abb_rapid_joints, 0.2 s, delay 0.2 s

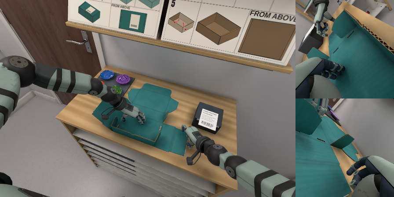R joints 91 56 47 103 -7 7 -90, 518 -188 9, 20 23 -95, 77 56 30, 34, tips 11 7 92, 13 70 92, 5 37 62, -8 34 55. L joints 97 30 51 90 16 -15 -101, 506 74 13, 3 -2 -100, -22 98 -2, 81, tips 13 7 103, 18 -89 104, 3 -89 105, -11 -90 102. Torso joints 783. Base. Camera 153 -125 645, 62 22 -75, 36 -93 2
T_ROB_R: MoveAbsJ [91.0,56.0,46.7,102.8,-6.7,7.4,-89.9], vmax, fine, tool0;
T_ROB_R: g_MoveTo 33.8;
T_ROB_R: Set_thumb [11.0,7.3,92.4];
T_ROB_R: Set_index [12.7,70.3,92.2];
T_ROB_R: Set_middle [5.4,37.0,62.0];
T_ROB_R: Set_ring [-8.1,33.9,55.1];
T_ROB_L: MoveAbsJ [96.8,30.3,50.9,89.7,16.3,-14.8,-101.4], vmax, fine, tool0;
T_ROB_L: g_MoveTo 80.6;
T_ROB_L: Set_thumb [12.9,6.5,102.6];
T_ROB_L: Set_index [17.5,-88.9,104.3];
T_ROB_L: Set_middle [3.1,-89.5,105.3];
T_ROB_L: Set_ring [-10.7,-89.7,101.8];
Set_torso [783.3];
Set_base [0.0,0.0,0.0];

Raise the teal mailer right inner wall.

T_ROB_R: MoveAbsJ [80.7,58.0,49.6,94.2,-23.0,-8.7,-82.9], vmax, fine, tool0;
T_ROB_R: g_MoveTo 33.2;
T_ROB_R: Set_thumb [15.5,8.3,92.5];
T_ROB_R: Set_index [12.7,70.4,92.2];
T_ROB_R: Set_middle [5.4,37.0,62.1];
T_ROB_R: Set_ring [-8.1,33.9,55.2];
T_ROB_L: MoveAbsJ [95.9,28.6,50.3,88.0,17.3,-15.4,-101.3], vmax, fine, tool0;
T_ROB_L: Set_thumb [12.7,6.3,102.7];
T_ROB_L: Set_index [17.9,-89.2,104.3];
T_ROB_L: Set_middle [3.3,-95.4,105.6];
T_ROB_L: Set_ring [-10.7,-89.9,101.7];
Set_torso [782.3];
Set_base [0.0,0.1,0.0];
